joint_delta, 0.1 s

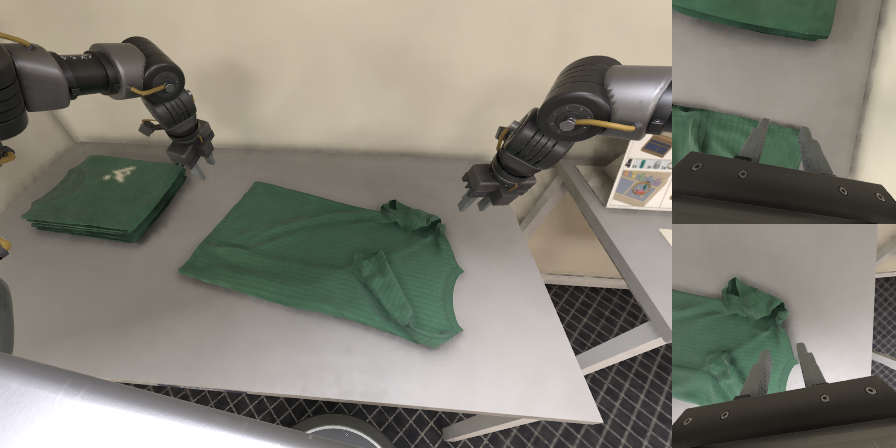R joints 105 26 -114 92 -60 4 -40, 615 -185 174, 23 12 -97, 31 -95 -4, 35. L joints 104 43 -124 73 -62 4 26, 641 475 145, 24 12 -96, 97 -10 22, 42. Torso joints 742. Base. Head 12 50. Camera 120 16 634, 63 13 -76, 21 -98 0

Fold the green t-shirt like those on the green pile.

R502503501508499498504500 L503504501509498497503500 B546500500
